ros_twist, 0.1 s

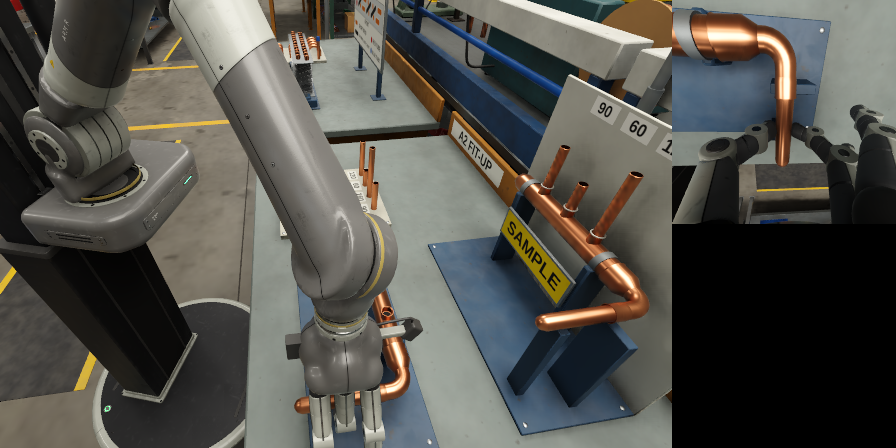R 558 -261 66, -1 -7 -100, 32 -95 7, 14, tips 0 -20 175, 30 95 176, 0 17 177, -30 95 176. Camera 598 -474 587, -14 74 -66, 98 18 -1

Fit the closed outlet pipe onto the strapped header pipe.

twist: {linear: {x: 0.031, y: 0.008, z: 0.002}, angular: {x: 0.00, y: 0.00, z: 0.00}}
gripper: {position: 0.001}
thumb: {thumb_x: 0.000, thumb_y: 0.000, thumb_z: 0.000}
index: {index_x: 0.000, index_y: 0.000, index_z: 0.000}
middle: {middle_x: 0.000, middle_y: 0.000, middle_z: 0.000}
ring: {ring_x: 0.000, ring_y: 0.000, ring_z: 0.000}
